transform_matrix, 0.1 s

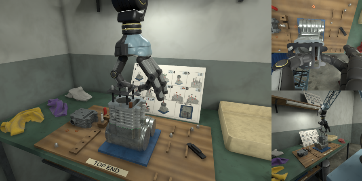R 630 -170 265, -1 -5 -100, 10 -99 5, 23, tips 0 -24 157, 30 94 176, 0 22 161, -30 95 176. Base. Camera 204 -407 442, 82 45 -35, 48 -88 -1
matrix: 0.995 0.103 -0.005 0.630 0.103 -0.993 -0.050 -0.170 -0.010 0.049 -0.999 0.265; gripper: 0.023; thumb: 0.000 -0.024 0.157; index: 0.030 0.094 0.176; middle: 0.000 0.022 0.161; ring: -0.030 0.095 0.176
base: 0.000 0.000 0.000

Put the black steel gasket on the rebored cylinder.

matrix: 0.995 0.103 -0.006 0.630 0.103 -0.993 -0.049 -0.170 -0.011 0.048 -0.999 0.248; gripper: 0.008; thumb: 0.000 -0.007 0.148; index: 0.030 0.095 0.176; middle: 0.000 -0.005 0.143; ring: -0.030 0.095 0.177
base: 0.000 0.000 0.001
